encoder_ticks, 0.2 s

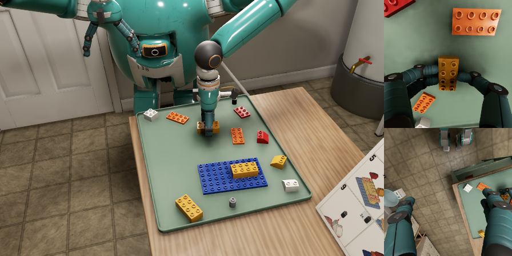R joints 135 61 -67 117 122 -98 1, 363 -80 210, 0 0 -100, 0 100 0, 126, tips 0 -75 146, 12 74 147, -12 74 147. L joints 138 69 -117 114 -73 63 63, 470 189 14, 0 0 -100, 100 2 0, 29, tips 0 23 130, 12 -23 131, -12 -23 131. Torso joints 387. Base. Camera 1236 183 658, -76 -4 -64, -3 100 -3
3583,2743,1281,3383,3434,931,2056,126,0,-75,146,12,74,147,-12,74,147,3622,2837,714,3345,1221,2761,2768,29,0,23,130,12,-23,131,-12,-23,131,387,0,0,2048

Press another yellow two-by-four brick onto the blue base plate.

3583,2743,1281,3382,3433,931,2055,126,0,-75,146,12,74,147,-12,74,147,3622,2836,715,3342,1223,2763,2766,12,0,23,129,12,-19,131,-12,-22,131,387,0,0,2048
